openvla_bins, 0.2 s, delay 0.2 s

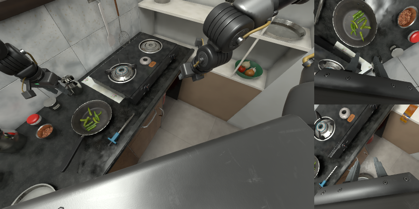R 131 -132 561, -15 5 99, 95 -25 16, 40. L -451 -61 571, 1 37 93, -100 -3 2, 40. Base. Head -17 58. Camera 681, 0 -53 -85

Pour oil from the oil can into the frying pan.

128 128 128 128 128 128 93 106 122 151 135 128 128 93 128 128 128 128 128
